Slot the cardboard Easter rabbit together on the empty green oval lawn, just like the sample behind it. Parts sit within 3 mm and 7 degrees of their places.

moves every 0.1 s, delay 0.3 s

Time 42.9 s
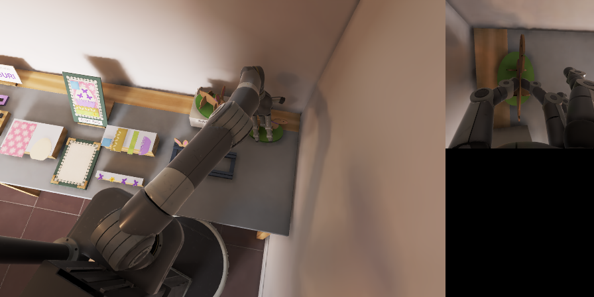C568 R553801402533593482474490404000t500489675i530595676m500508677r470595676e506680338

hold
hold
R500500500t500513494m500480490
Rt500499500m500499500
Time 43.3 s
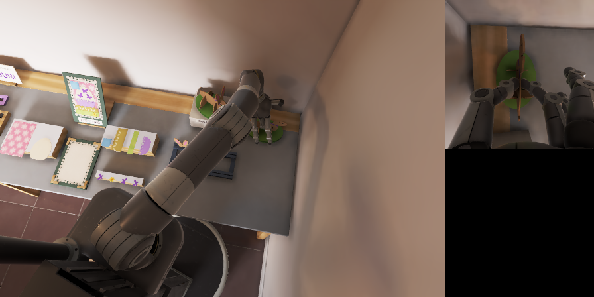C568 R553804402533593482474490404000t500489675i530595676m500508677r470595676e506682338

Rt500498500m500501500
R500500500t500497500m500502500
Rt500497500m500503500
Rt500492500i500508496m500509500r500508496
Rt500488500i500519490m500513500r500517491
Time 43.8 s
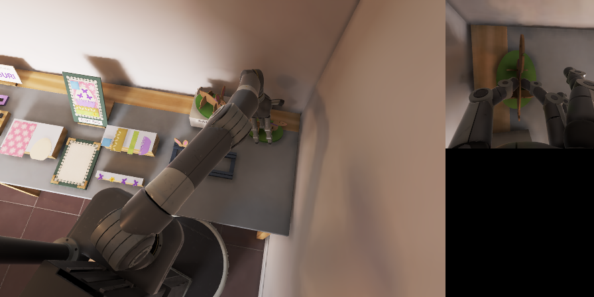C568 R553804402533593482474490404001t500486675i530595676m500510678r470595676e506681338

R499495500t500491500i500520488m500510500r500517490
R495484501t500495501i500516489r500514491
R488475498t500498501i500512491r500507495
R478474488499500499500i500509493r500507494
